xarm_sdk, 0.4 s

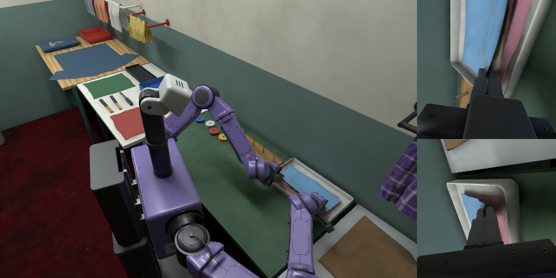R 590 -201 37, 71 21 -67, -65 -18 -74, 3. L 532 -2 36, 71 20 -67, -64 -18 -74, 6. Base. Camera -2 -633 887, 25 73 -63, 94 -35 -3
right.set_servo_cartesian([589.5, -200.9, 37.1, -132.1, 0.2, -74.1])
right.set_gripper_position(23)
left.set_servo_cartesian([532.0, -1.9, 36.3, -132.1, 0.0, -74.1])
left.set_gripper_position(58)
base.move(0.0, 0.0, 0.0)

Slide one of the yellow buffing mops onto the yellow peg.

right.set_servo_cartesian([580.9, -203.2, 45.4, -132.1, 0.2, -74.1])
right.set_gripper_position(141)
left.set_servo_cartesian([523.3, -4.0, 44.6, -132.1, 0.0, -74.1])
left.set_gripper_position(146)
base.move(0.1, 0.0, 0.0)
